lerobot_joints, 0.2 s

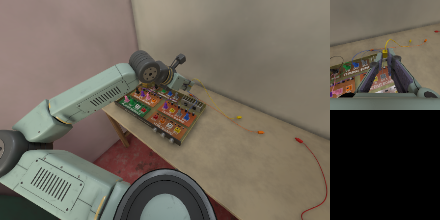R joints -76 94 67 132 78 51 -6, 668 -97 230, 49 -64 -60, -81 -59 -3, 12. Torso joints 620. Base. Camera 234 1 548, 67 0 -75, 0 -100 0
{"j1.pos": -76.2, "j2.pos": 94.3, "j3.pos": 66.9, "j4.pos": 132.3, "j5.pos": 77.7, "j6.pos": 51.0, "j7.pos": -6.4, "grip.pos": 10, "t1.pos": 620.3, "forward.pos": 0.0, "left.pos": 0.0, "turn_left.pos": 0.0}

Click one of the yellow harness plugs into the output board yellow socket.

{"j1.pos": -84.3, "j2.pos": 90.0, "j3.pos": 76.6, "j4.pos": 139.1, "j5.pos": 97.4, "j6.pos": 44.1, "j7.pos": -18.8, "grip.pos": 0, "t1.pos": 619.3, "forward.pos": 0.0, "left.pos": 0.0, "turn_left.pos": 0.0}
